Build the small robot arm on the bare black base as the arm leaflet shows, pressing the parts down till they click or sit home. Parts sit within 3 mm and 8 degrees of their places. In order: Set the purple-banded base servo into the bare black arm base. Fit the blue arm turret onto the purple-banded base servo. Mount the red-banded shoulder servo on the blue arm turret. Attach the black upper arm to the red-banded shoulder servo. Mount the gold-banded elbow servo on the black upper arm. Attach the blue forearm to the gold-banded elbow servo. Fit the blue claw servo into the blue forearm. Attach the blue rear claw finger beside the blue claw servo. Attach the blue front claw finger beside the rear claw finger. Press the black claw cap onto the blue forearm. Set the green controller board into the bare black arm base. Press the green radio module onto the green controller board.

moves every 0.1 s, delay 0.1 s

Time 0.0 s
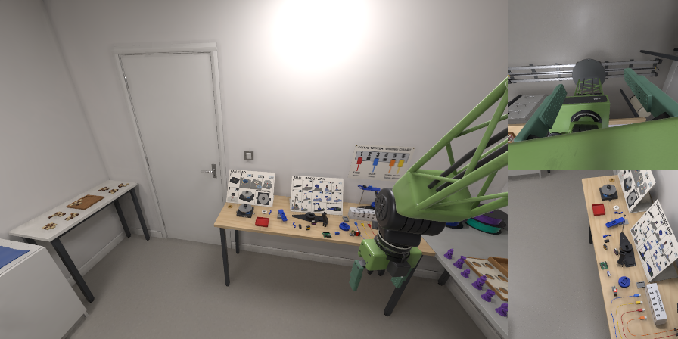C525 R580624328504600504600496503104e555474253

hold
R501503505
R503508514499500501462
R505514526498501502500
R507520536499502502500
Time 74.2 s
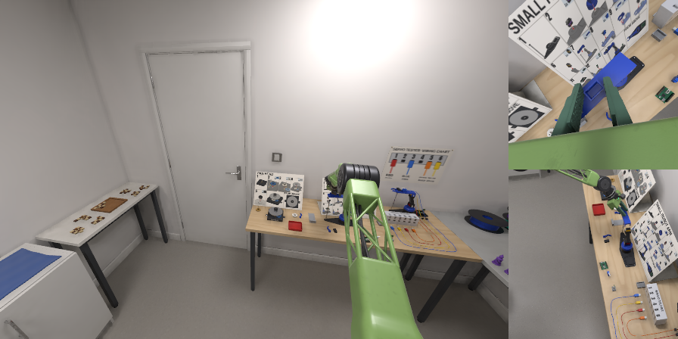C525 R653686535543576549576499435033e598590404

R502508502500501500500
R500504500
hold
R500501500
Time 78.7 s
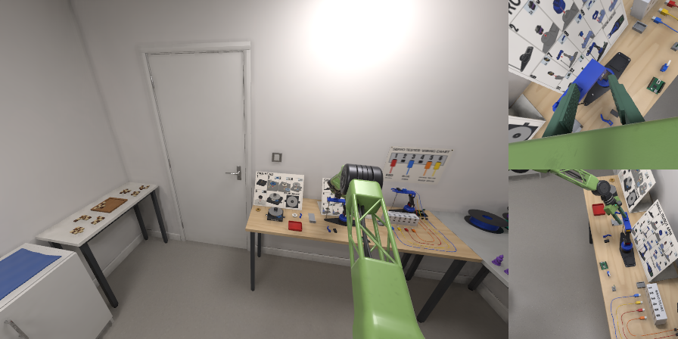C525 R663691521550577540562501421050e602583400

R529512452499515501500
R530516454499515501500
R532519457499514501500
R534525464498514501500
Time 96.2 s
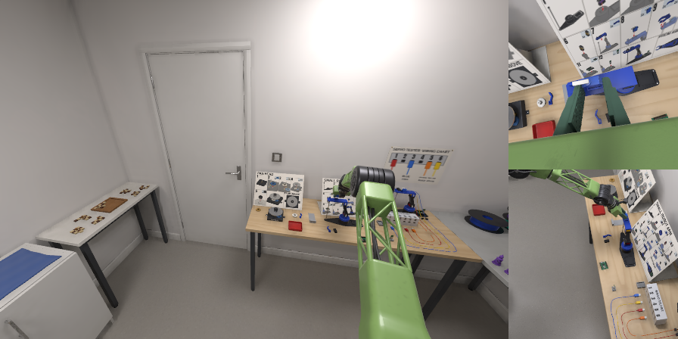C525 R652691534512579560598500481031e609588399

R500502500500500500500
hold
hold
hold
R499501499500498500500
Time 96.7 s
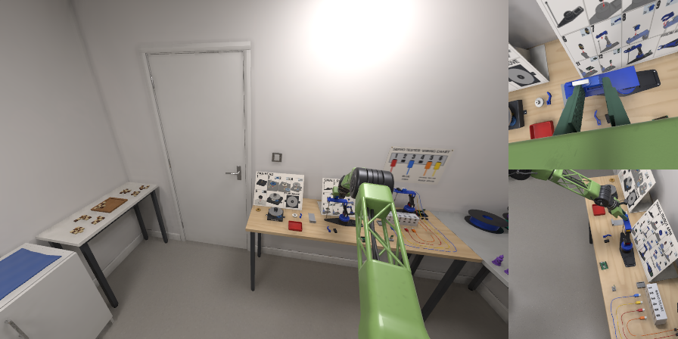C525 R652692534511580559598500481031e610589400

R499503499500496500500
R499504499501496500500
R500505499
R500505500500499500500
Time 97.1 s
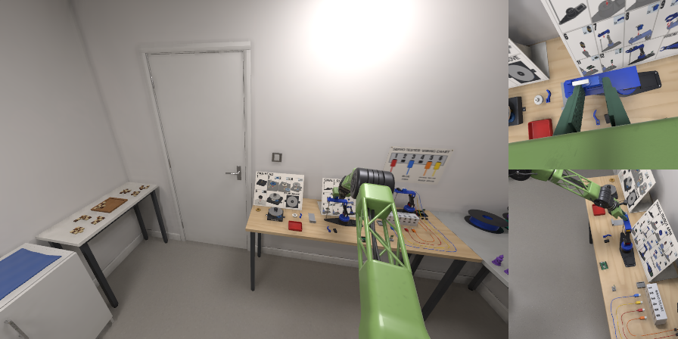C525 R652693534509579560599500485031e610589400

R500506500
R500506500
R500506500
hold
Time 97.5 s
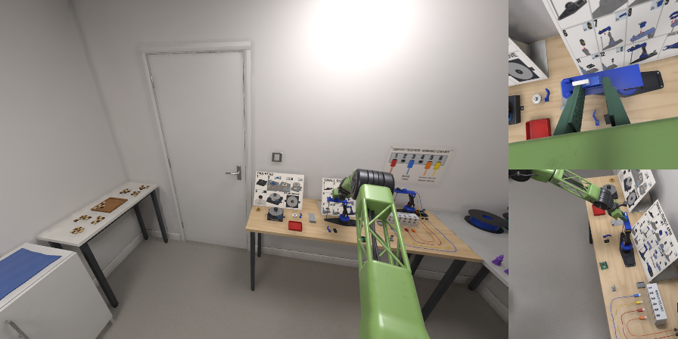C525 R652696534508579560599500486031e611591400

hold
R500503500
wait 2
R500502500
R500500500499500500514
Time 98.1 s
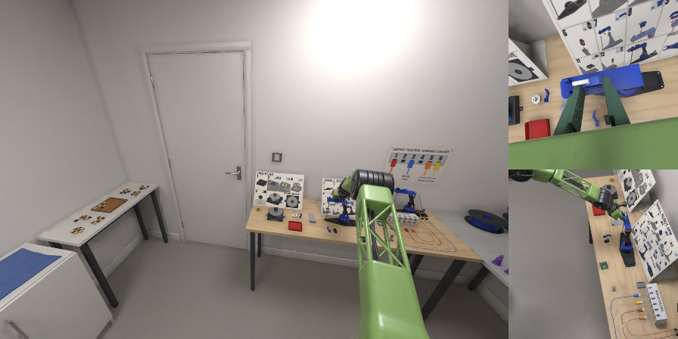C525 R652696534508579561599500486031e611591401

R500500500499500500509
hold
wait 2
R500499500
R500499499
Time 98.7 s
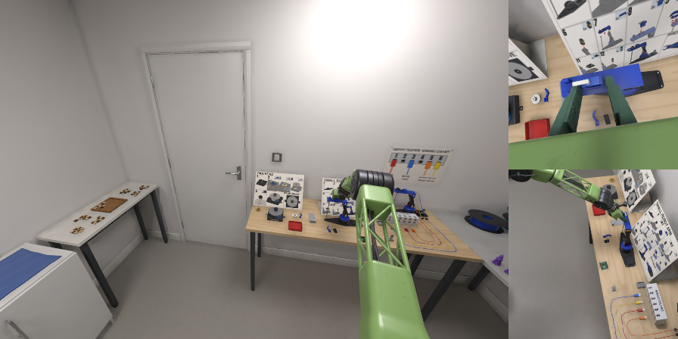C525 R652696534509580560599500486040e611591401

R500499499
hold
hold
R500497498
R499493495
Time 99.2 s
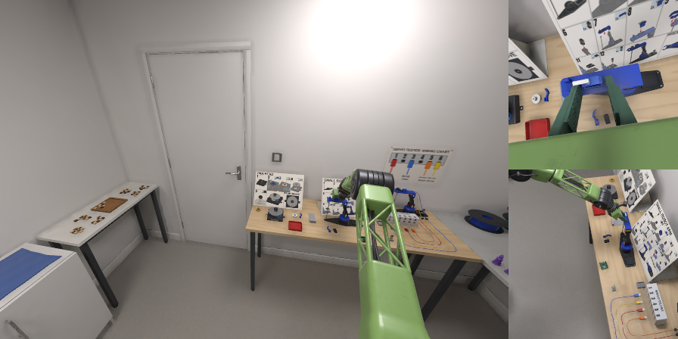C525 R652696533508580560599500486040e611591400

R499489492
R497488489
R491492486501498500500
R482499483501497500510
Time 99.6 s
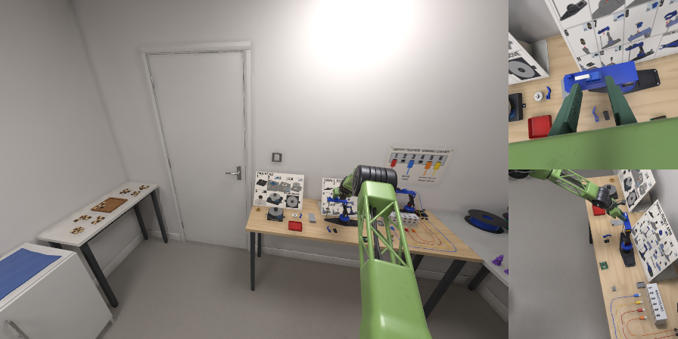C525 R650691529508579560599500487040e610582397

R474509484500496500500
R468519485500495500500
R468523486501495500500
R471521487501495500500
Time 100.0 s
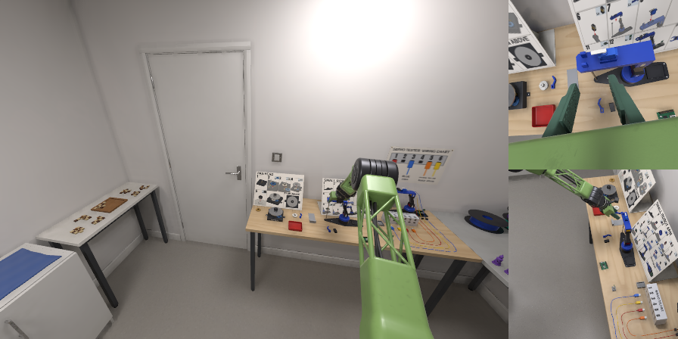C525 R639697522505579562600500493050e605577397

R472521489501495501500
R471523491501495501500
R469526497501494500500
R465529505501494500500
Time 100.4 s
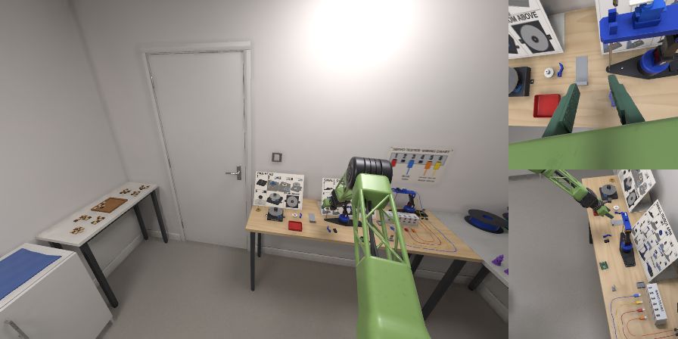C525 R626706518500577563600500500050e600579399

R465531516501494500500
R468529526501493500500
R473527534501493500500
R477525538501493500500
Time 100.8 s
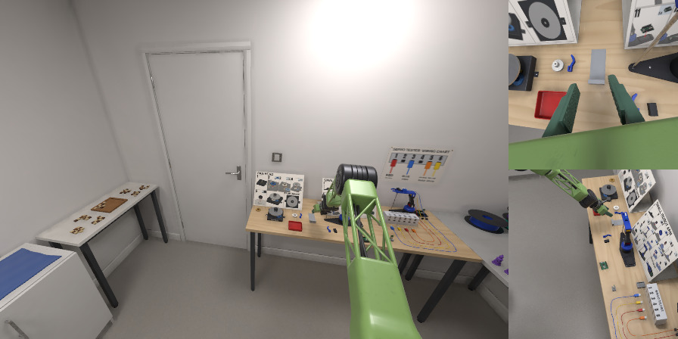C525 R613718525494577564600500509050e595589405

R478523541502493500500
R479523542502494501500
R480523541502494501500
R482521538502494500500
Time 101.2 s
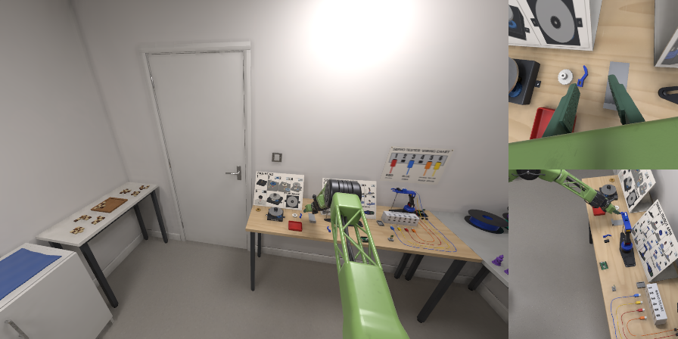C525 R603728542487576564598500519050e591610412

R484517532502495500500
R489512524502497500500
R494506514
R498501506
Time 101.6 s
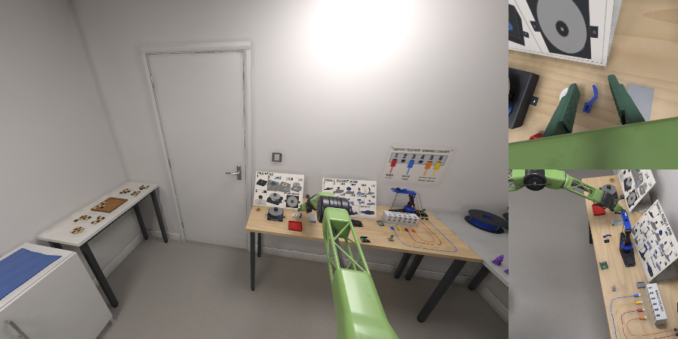C525 R596736555483575564596500526050e587632416

R500500502
hold
hold
R500502500500500500467
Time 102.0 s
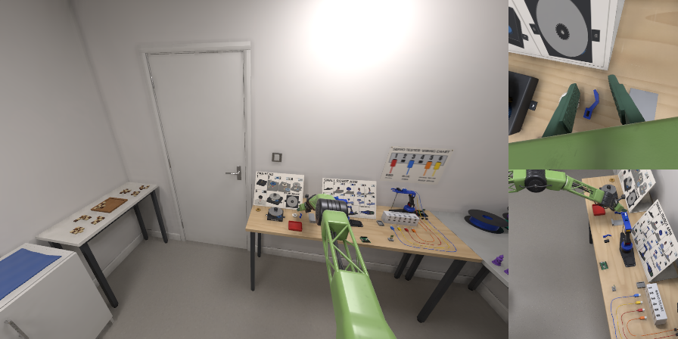C525 R595737557483574565596500526050e587635416

R500505500
R500511500
R499514500
R499516500
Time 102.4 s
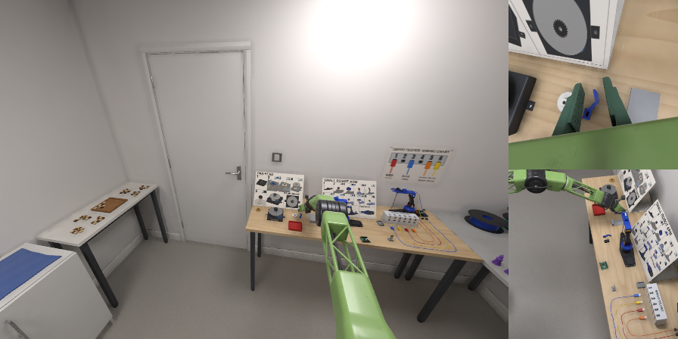C525 R595739557483574565596500526025e587637417

R500515499
R500511499
R500507500
hold
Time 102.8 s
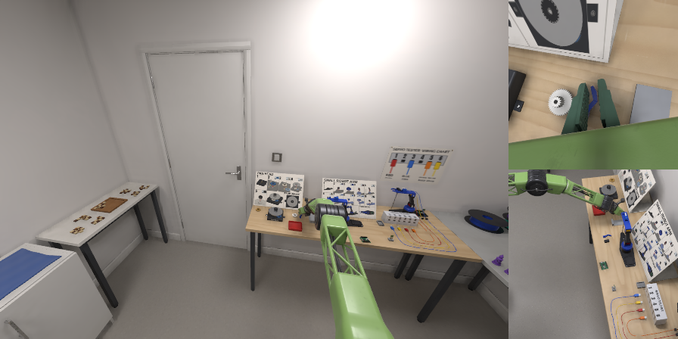C525 R595746557483574565596500526017e587642417

hold
R500500500500500501483
hold
hold
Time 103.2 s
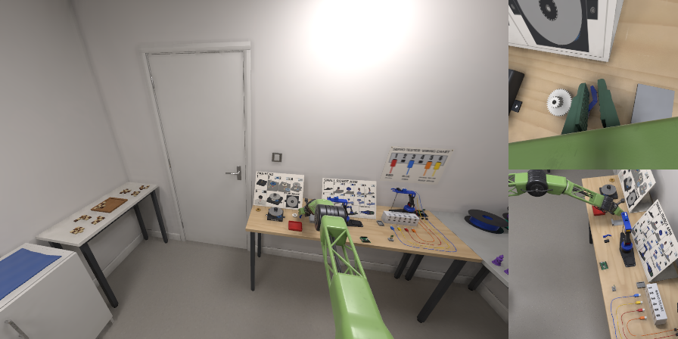C525 R595746557482574565596500526016e587643417

hold
hold
hold
hold
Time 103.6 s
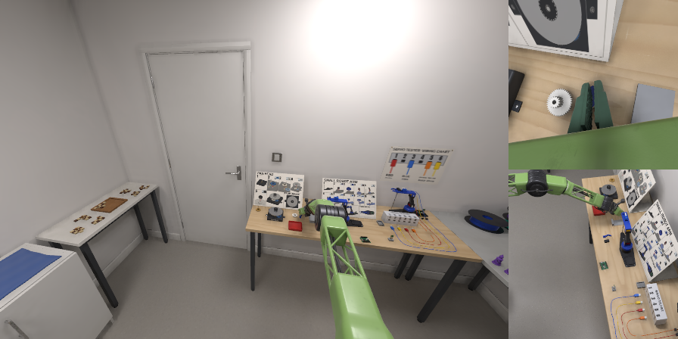C525 R595746557482574565596500526007e587643417

hold
R500497500
R500493500
R501488499
R502484496
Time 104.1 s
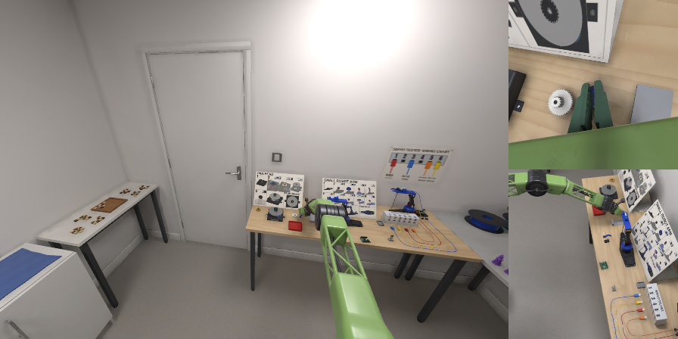C525 R595745557482574565596500526007e587642417

R504482485
R507484472499499500500
R510487465499495500500
R510493462499491500500
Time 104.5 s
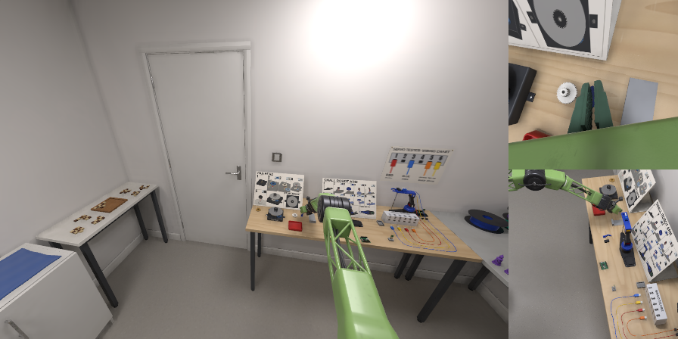C525 R597738551482574565596500527007e589627415

R509497462500487500500
R509498464500484500500
R510501466499482501500
R509503467499481501500
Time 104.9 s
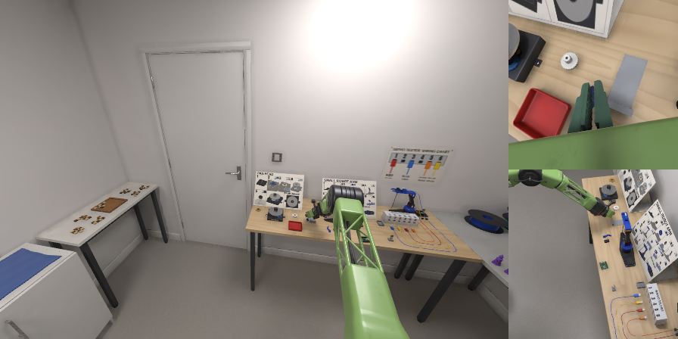C525 R602736533469574560589499546007e599613410

R510508467499482501500
R509512469499483501500
R507517478500485501500
R503518488500489500500
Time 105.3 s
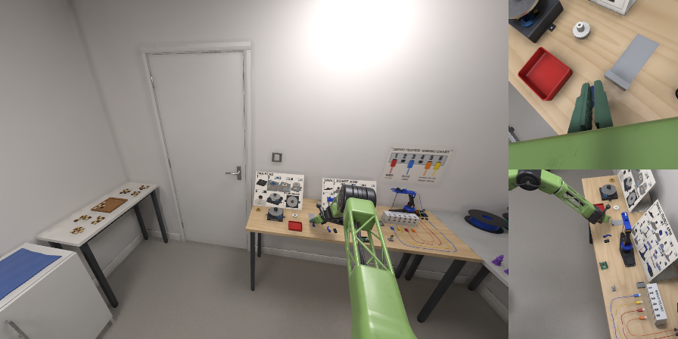C525 R605738520456574551576500565007e607613408

R501515495500494500500
R500509499
hold
R500502500
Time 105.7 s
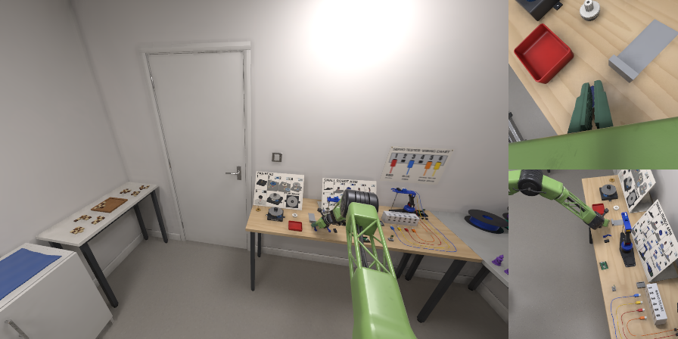C525 R606744517451574546569500573007e610619408

hold
hold
R499503500
R499505499499499500500
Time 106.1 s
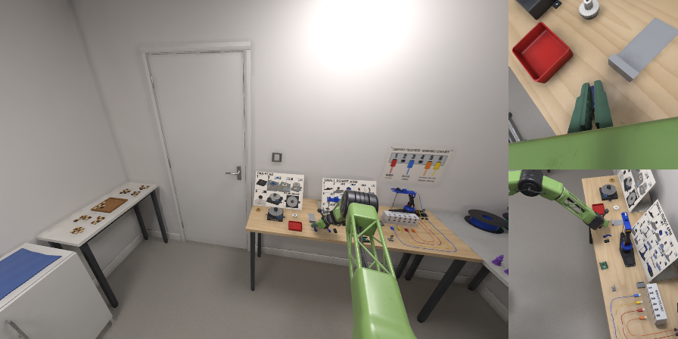C525 R606745517451574546569500573007e610619408

R500505499
R500503500
R500502500
hold
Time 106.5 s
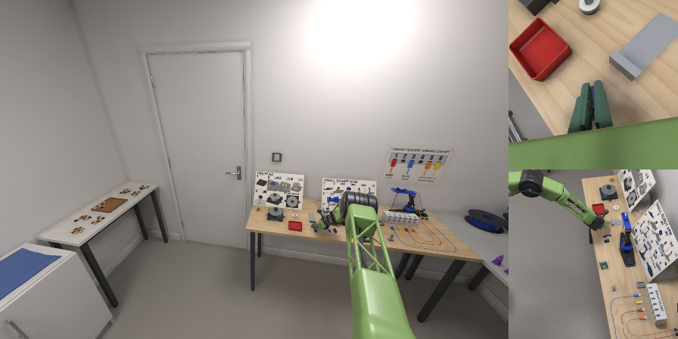C525 R606746517450574545568501573007e610621409

R500501500
hold
R500501500500500500515
R500501500500500500508
hold
R500501501
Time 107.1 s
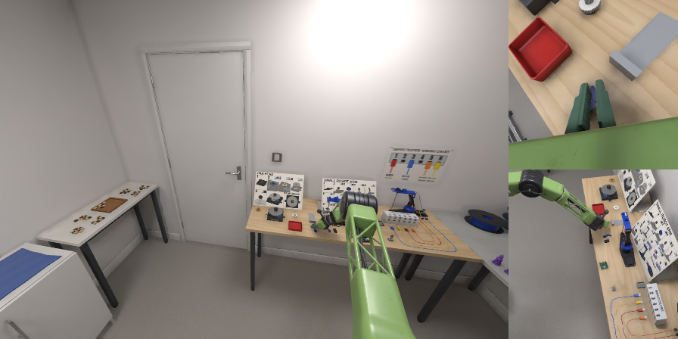C525 R606746517450574545568501573015e610621409

hold
R500500500
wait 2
R500496500
R500493500
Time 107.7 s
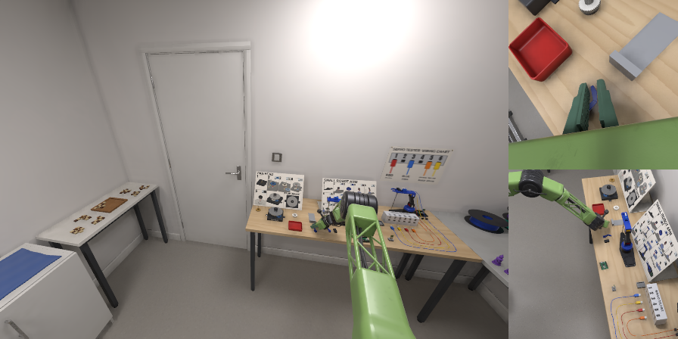C525 R606746517450574545568501573015e610621409

R501489500500502499500
R501488500499505499500
R501489499496510499500
R502494498494515499538
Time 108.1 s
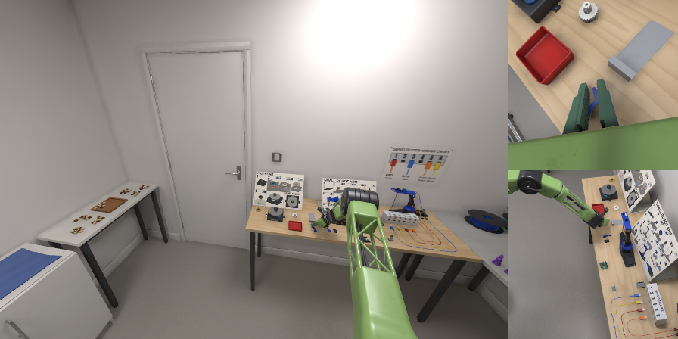C525 R607742517454575547572501569015e609616408

R503496498494517499500
R503497496494518499500
R503497496495518498500
R502497496495518498500
